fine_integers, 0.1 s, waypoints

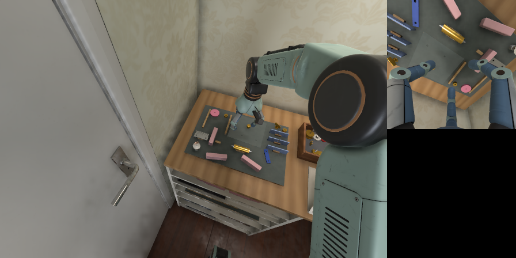R 524 206 123, 1 0 -100, -3 100 0, 73, tips 0 -44 146, 39 23 145, -39 22 145. Base. Camera 40 236 699, 54 20 -82, 36 -93 0
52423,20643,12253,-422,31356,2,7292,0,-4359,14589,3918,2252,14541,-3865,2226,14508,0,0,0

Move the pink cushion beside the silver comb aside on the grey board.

50837,24809,12111,-858,31406,58,5986,0,-3701,13853,3237,1914,13923,-3310,1902,13917,1,45,4
